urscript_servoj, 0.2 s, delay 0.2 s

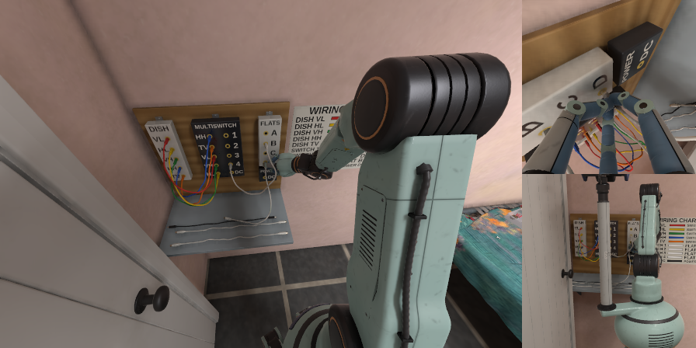R joints 26 18 124 109 46 92, 543 -88 1065, 80 34 -50, -58 65 -49, 0, tips 0 0 142, 8 4 147, -9 3 146. Torso joints 288. Base. Head -25 43. Camera 46 175 1544, 66 -31 -69, -42 -91 0
servoj([0.4528, 0.3058, 2.1590, 1.9066, 0.8022, 1.6135])
rq_move(255)
set_thumb([0.000, 0.000, 0.142])
set_index([0.008, 0.004, 0.147])
set_middle([-0.009, 0.003, 0.146])
set_torso([0.288])
set_base([0.000, 0.000, 0.0000])
set_head([-0.4338, 0.7588])

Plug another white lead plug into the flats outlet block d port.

servoj([0.4539, 0.2914, 2.1855, 1.9191, 0.8074, 1.5953])
rq_move(186)
set_thumb([0.000, 0.020, 0.126])
set_index([-0.028, -0.016, 0.112])
set_middle([0.026, -0.014, 0.113])
set_base([0.000, 0.000, -0.0001])
